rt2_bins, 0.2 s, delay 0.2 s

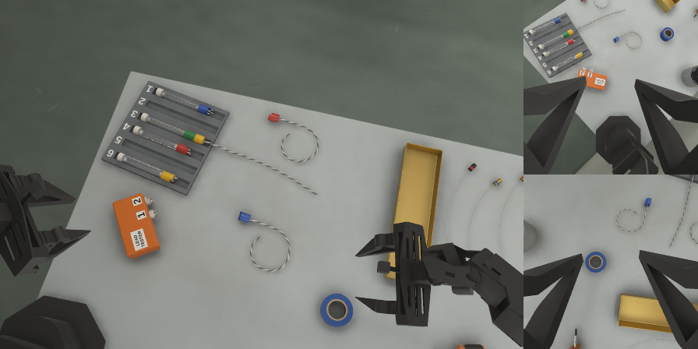R 285 -76 1002, -3 57 -82, 99 13 6, 66. L 263 368 1132, 31 -43 -85, -73 -67 8, 57. Camera 130 64 1785, 36 7 -93, 19 -98 0

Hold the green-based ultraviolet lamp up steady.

0 128 128 128 128 128 128 0 157 136 107 132 127 105 62
